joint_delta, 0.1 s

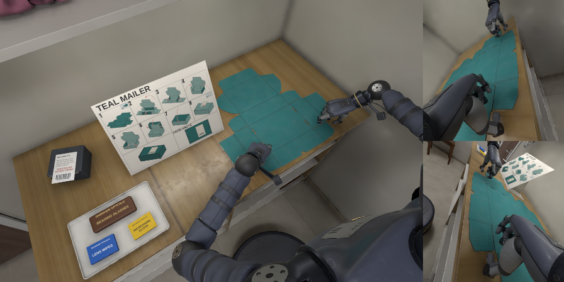R joints 21 55 -23 77 102 -73 -79, 492 -367 11, 4 13 -99, 29 95 14, 29, tips 16 16 107, 16 78 107, 6 43 75, -10 40 66, -21 39 60. L joints 27 25 -54 110 36 -58 2, 446 -21 11, 8 -11 -99, -54 83 -14, 29, tips 16 -16 107, 16 -78 107, 6 -43 74, -10 -40 66, -22 -39 59. Torso joints 759. Base. Camera 146 311 870, 47 -19 -86, -39 -92 -1

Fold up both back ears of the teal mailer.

R498491497488495505489499t500500500i499500500m500500500r500500500l500500500 L495497496487495513494499t500500500i499500500m500500500r500500500l500500500
